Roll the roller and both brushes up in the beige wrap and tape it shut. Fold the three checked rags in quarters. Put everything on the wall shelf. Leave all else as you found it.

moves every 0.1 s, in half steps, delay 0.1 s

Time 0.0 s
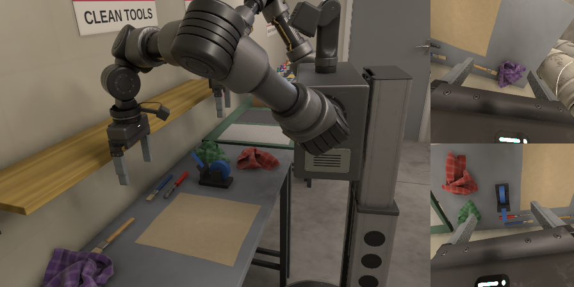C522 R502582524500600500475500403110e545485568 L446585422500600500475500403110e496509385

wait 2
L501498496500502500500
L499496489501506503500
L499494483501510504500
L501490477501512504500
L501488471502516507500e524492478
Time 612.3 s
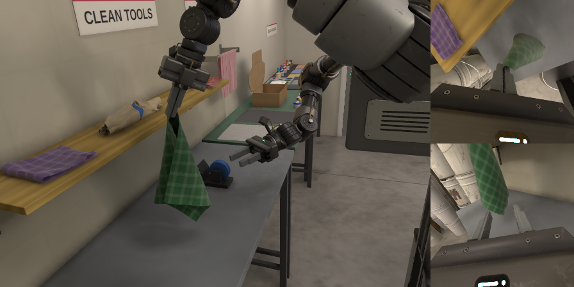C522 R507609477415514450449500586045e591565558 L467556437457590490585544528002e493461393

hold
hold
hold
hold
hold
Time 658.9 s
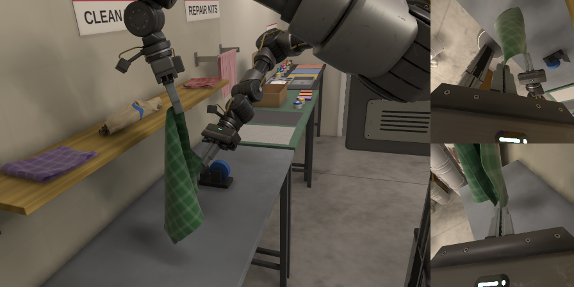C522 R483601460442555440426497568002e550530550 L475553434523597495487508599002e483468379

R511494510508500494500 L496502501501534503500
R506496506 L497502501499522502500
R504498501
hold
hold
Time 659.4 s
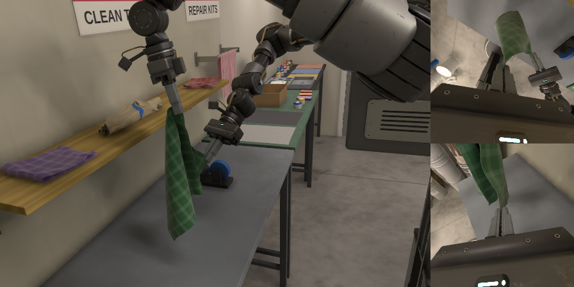C522 R485600462444559442426496567002e550527551 L474554434520598491507508599002e484466383

L501500498
hold
R501500498
R499500497
hold
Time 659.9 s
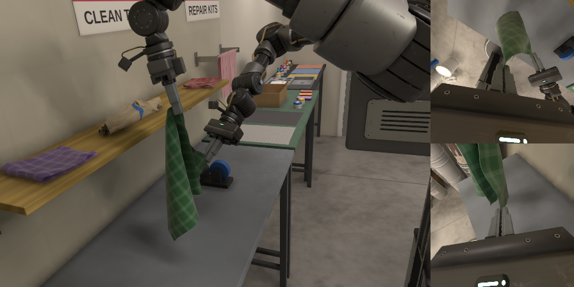C522 R485600462444559442426496567002e550527550 L474554434520598491507508599002e484467383

R501500498
hold
hold
R506496506503502497500 L498502499502516501500
R511492512508502494500 L497504501501532503500
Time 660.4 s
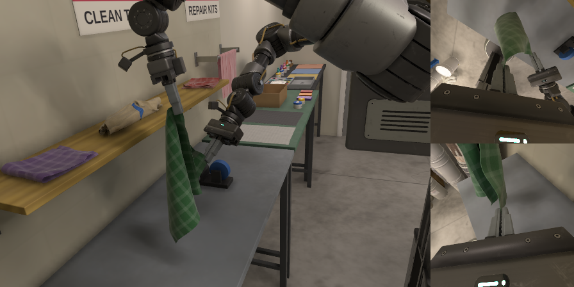C522 R485600462444560442426496567002e550526551 L474554434520598491508507599002e485466383

R513490513509500492500 L497504503503538503500
R515492511509500492500 L497506501503538503500
R515490513509500492500 L496508501501538503500
R513490513511500493500 L496508501501536503500
R513492513511500491500 L496506501503536503500
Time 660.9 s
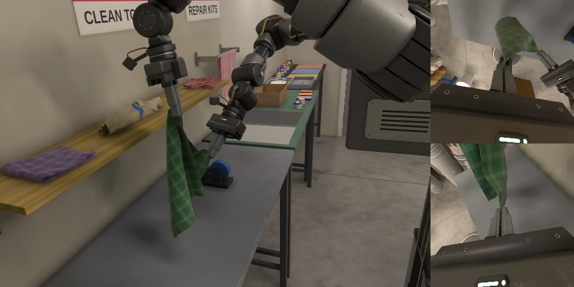C522 R488597465448568448427496568002e550518551 L473556434514598487541506591002e487465387

R513492511511502491500 L496506501503538503500
R513490511509502492500 L496508501504538501500
R515488513509500492500 L497510501504536501500
R512488514511500493500e494460492 L495510503504536501500
R513490513511502493500e492460487 L494510504506538502500e494506498
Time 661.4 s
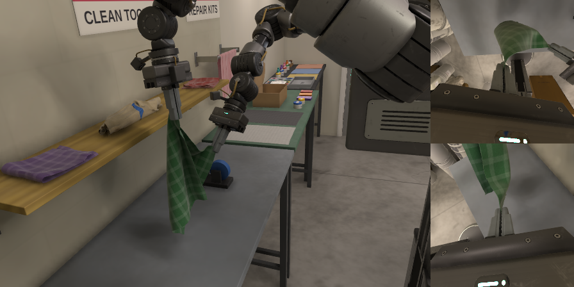C522 R492595469453576455427495568002e548509549 L472558435507599487570505571002e489463388

R513490511511502491500 L495510503506538502500e490508491
R513488511511500491500 L494512500508536502500
R511486510511500491500 L493514502510536503500
R513486511511500491500 L495514503510534501500
R513486513511502491500 L494514504510536501500
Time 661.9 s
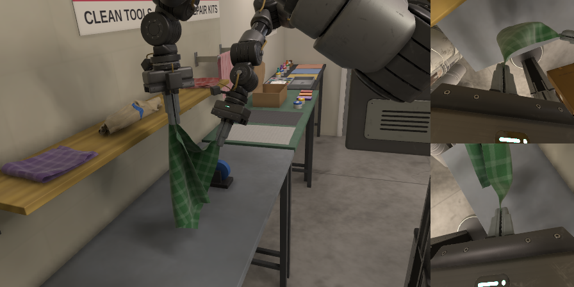C522 R495591472458583463427494568002e546499546 L470561436501600492590502543002e486465385

R513486513511502493500 L494514504510536501500e482516479
R513486513511500493500 L494514504510536501500e480520477
R511486512509500490500 L493514502510536501500
R511486512511502491500 L493516502510536501500
R513486511511502491500 L494514504510534501500
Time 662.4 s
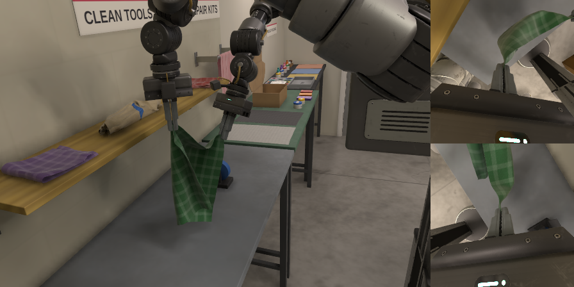C522 R499588475465589472427493568002e545490541 L468565436499600501599501511002e483468380

R513486511511500491500 L497516503510536503500
R511486510511500491500 L497516503508536502500e486516485
R509486511511502491500 L494518504508536502500e482524484
R507486511511502491500 L492518504507536504500e484522484
R508486509511500491500 L495518503507536504500e491514489
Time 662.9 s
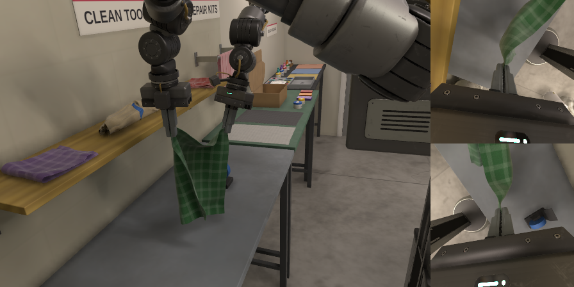C522 R502584478472594482427492568002e544482536 L467570438498600509597504478002e479473376

R510484509511500493500 L495520503507536504500
R510486509511502493500 L495518503507536504500
R510486509511502491500 L497518503507536504500e484526484
R510486509511500491500 L497518503507536504500e484528484
R506486508511500493500 L496518501505534504500e489520490
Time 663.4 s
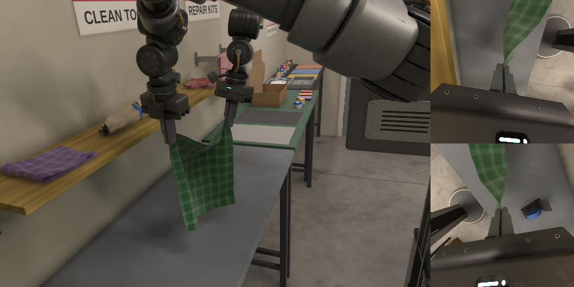C522 R504580481479597492427490568002e543475530 L466575439499599516584510446002e476478372

R504490506508502494500 L496514501505528504500e495510496
R505492504506500496500 L497510501503518503500e497506497
L499504502501508503500
L501500503
hold
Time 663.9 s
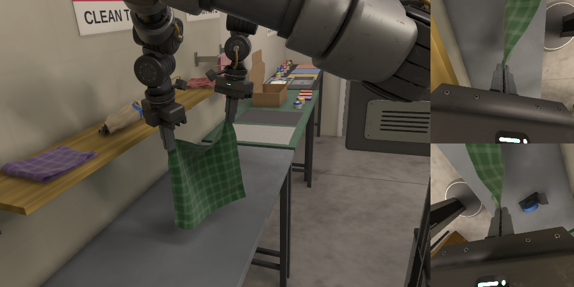C522 R505578482483599497427489567002e543473527 L464578439499598519573514433002e475479371

hold
hold
hold
hold
hold
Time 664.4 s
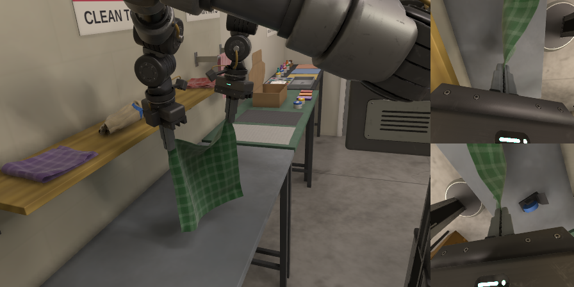C522 R505578482483599497427490567002e543473527 L464578439499598519573514433002e475479371

hold
hold
hold
hold
hold
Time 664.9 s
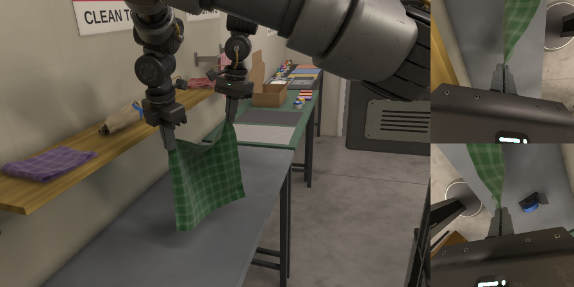C522 R505578482483599497427490567002e543473527 L464578439499598519573514433002e475479371

hold
hold
hold
hold
hold
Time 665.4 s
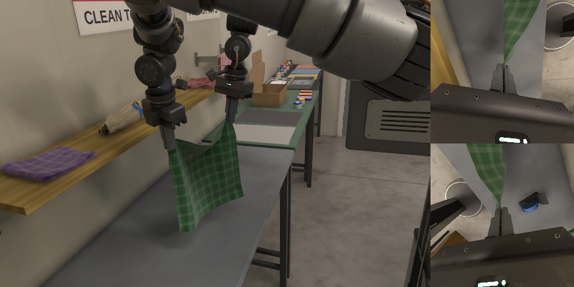C522 R505578482483599497427490567002e543473527 L465578439499598519573514433002e475479371

hold
hold
hold
hold
hold
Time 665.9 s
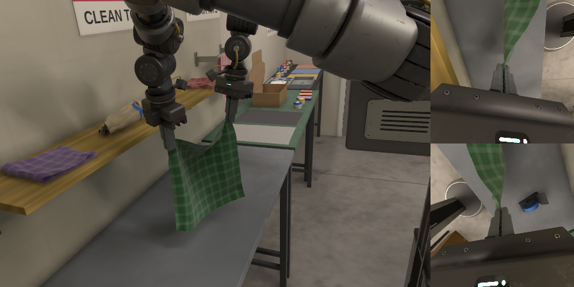C522 R505578482483599497427490567002e543473527 L465578439499598519573514433002e475479371

hold
hold
hold
hold
hold
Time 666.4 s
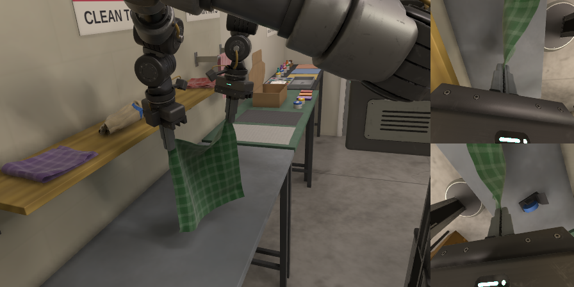C522 R505578482483599497427490567002e543473527 L465578439499598519573514433002e475479371

hold
hold
hold
hold
hold
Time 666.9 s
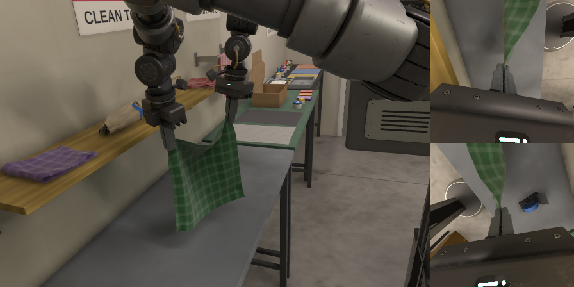C522 R505578482483599497427490567002e543473527 L465578439499598519573514433002e475479371

R499502504 L497500501501502503500
R495504509502502501500 L492502504504502506500
R491506516 L487506508507500511500
R487508519504500499500 L480508510510498514500
R487508521504500499500 L477510512511498516500
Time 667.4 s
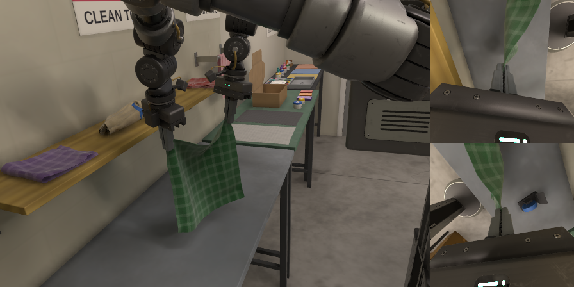C522 R504579485483599498427489568002e542474528 L462579440494597523571520433002e474480370

R487508521504500499500 L479510512511500516500
R486508523504500499500 L479510512511500516500e490522491
R487508521504502499500 L479506512511500516500e487530483
R491508516504502501500 L484506510508500513500e490524486
R494504511 L490504505506500508500
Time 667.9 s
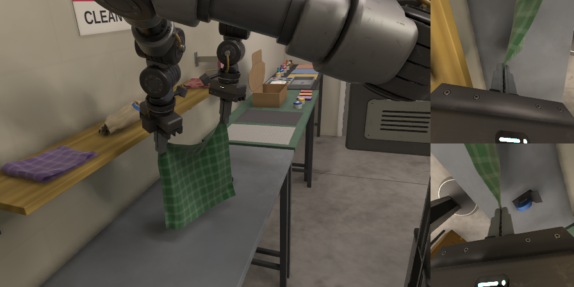C522 R500581490484599502428487568002e541476528 L456581443479592532568537436002e472486367

R498502506502500501500 L495502503
L499500502501500503500
hold
hold
hold
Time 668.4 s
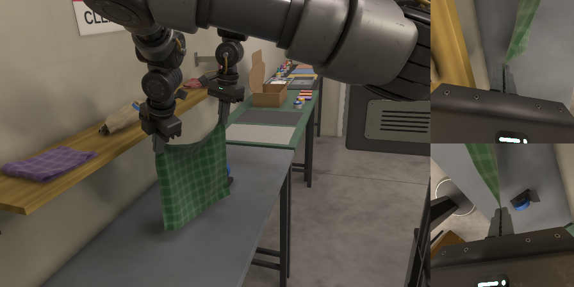C522 R499582491484599503428486568002e541476528 L455582444477591534566540437002e472487367

hold
hold
R500498500
hold
hold
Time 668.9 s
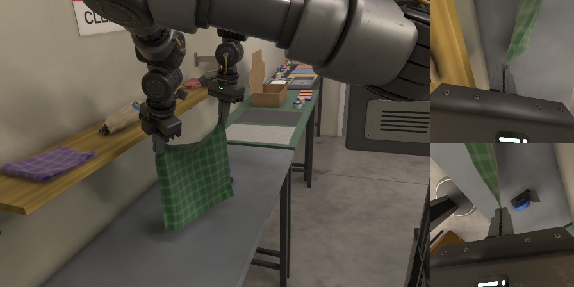C522 R499582491484599503428486568002e541476528 L455582444477591534567540437002e472487367

hold
hold
hold
hold
hold
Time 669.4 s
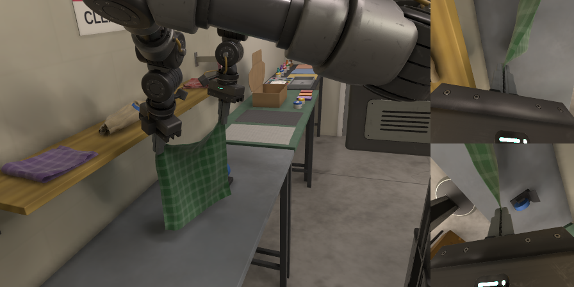C522 R499582491484599503428486568002e541476528 L455582444477591534567540437002e472487367

hold
hold
hold
hold
hold
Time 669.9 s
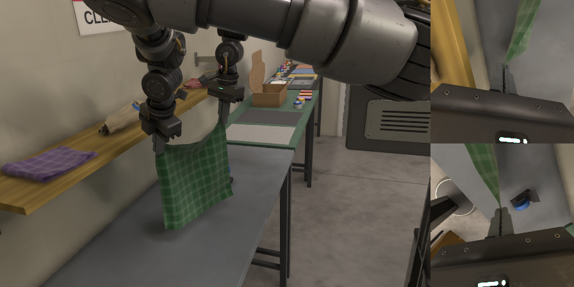C522 R499582491484599503428486568002e541476528 L455582444477591534567540437002e472487367

hold
hold
hold
R497504503 L496504501501498503500
R492510510e498516508 L490510505504498508500
R486518517501500498500e495530515 L482518511505496512500
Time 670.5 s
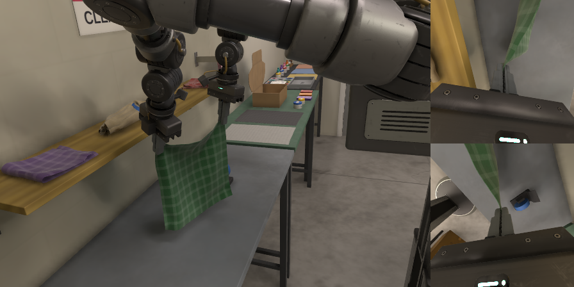C522 R499582492484599503428486568002e541477529 L455582444475591534567542438002e472488368

R482524522e492532512 L479524514506496515500
R491530514501500498500e491526508 L486530510505498512500
R504532501499498496500 L499532497500498506500
R515532486497498495500 L511532485496498499500
R524528478496500494500 L520528477496500494500
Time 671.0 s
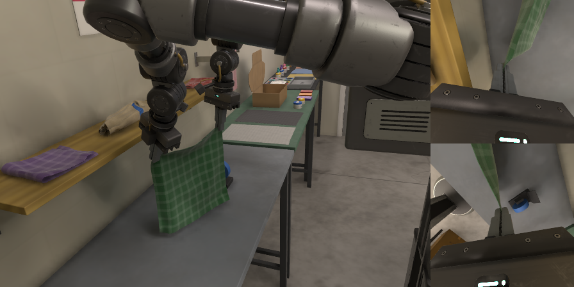C522 R497590495487599503427489567002e538485531 L452590446467587535564548440002e470493370

R525526476495500496500 L525528476494500494500e494524494
R524528478495500496500 L525528476494500494500e492530487
R524530478496500494500 L524528478492500491500e494528494
R524528478496500494500 L523526480492500491500e497516497
R524526478495500496500 L524528478492500491500
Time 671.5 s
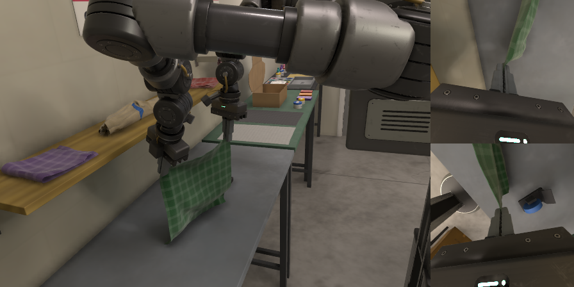C522 R504598489492600498427495568002e536491530 L458598440473592530567540438002e469499368

R525526476495500496500 L526528477492500491500
R525526476496500494500 L525526476492500491500
R525526476496500494500 L525526476492500493500
R524526478 L522526478492500493500
R524528478497500497500 L524528478492500491500
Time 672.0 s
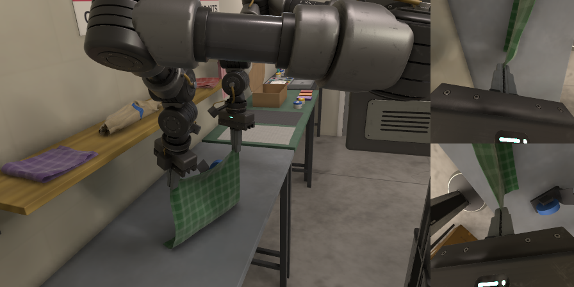C522 R510605483496600494427501568002e534498530 L465605433480595523570531435002e468503368

R524528478495500496500e494534500 L524528478492500491500
R524528478495500496500e496544505 L524528478492500491500
R523528480497500497500e495544503 L523528480494500492500
R521528482497500497500 L523528480494500494500
R521530480 L522530478492500493500e497528501
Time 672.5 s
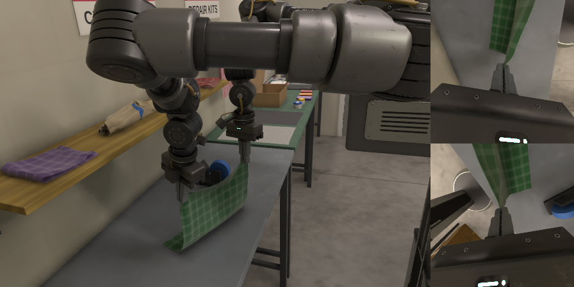C522 R516613477499600491427505568002e532507530 L471613428487598517572521434002e468508369

R522530478499500497500 L522530478492500493500e497536491
R522528478497500497500 L521530480494500492500
R521528480497500497500 L521528480494500492500
R523528482497500497500 L521528480492500493500
R523530482 L521528482492500493500
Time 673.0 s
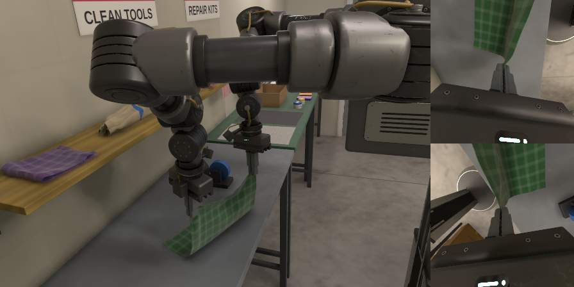C522 R522621471502599489427509568002e530516528 L477621422494599511573512433002e467515368

R518522485499500497500 L517522487496500494500
R512512489 L512514489497500497500
R504506495498500499500
hold
hold
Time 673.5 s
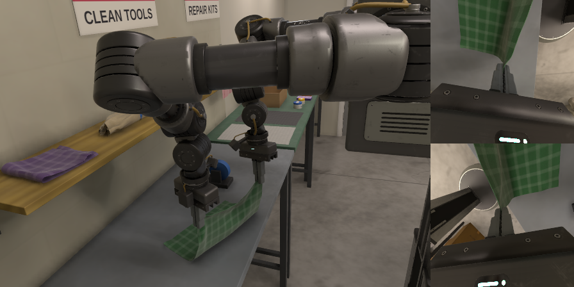C522 R525625468503599488427511567002e530520526 L480625419497600507573507432002e467518368

hold
L500500500
hold
R501502496 L501504496498500499500
R503508497501500498500 L504508495496500501500
